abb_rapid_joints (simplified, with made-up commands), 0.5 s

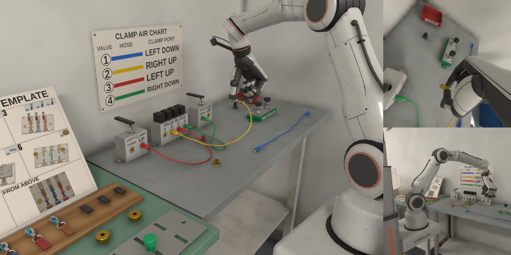R joints 19 27 78 -44 87 54, 642 -236 107, -1 33 -94, -6 -94 -33, 0, tips 24 54 153, 26 80 155, 9 64 89, -14 60 80, -31 59 72. Torso joints 430. Base. Camera -99 674 479, 69 -62 -38, -67 -74 0
MoveAbsJ [18.7,27.2,77.7,-43.6,86.5,54.1], v10, fine, tool0;
g_MoveTo 0.0;
Set_thumb [23.7,54.0,153.4];
Set_index [26.0,80.0,155.1];
Set_middle [9.0,64.0,89.1];
Set_ring [-14.0,60.2,79.6];
Set_little [-31.0,59.0,72.1];
Set_torso [429.6];
Set_base [0.0,0.0,0.0];

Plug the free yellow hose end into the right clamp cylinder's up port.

MoveAbsJ [19.3,32.4,75.7,-33.8,79.1,38.1], v150, fine, tool0;
Set_thumb [29.4,81.1,137.4];
Set_index [31.1,55.8,139.4];
Set_middle [9.0,63.5,89.5];
Set_ring [-14.2,60.5,79.2];
Set_little [-30.4,58.9,72.7];
Set_base [0.2,0.0,0.0];
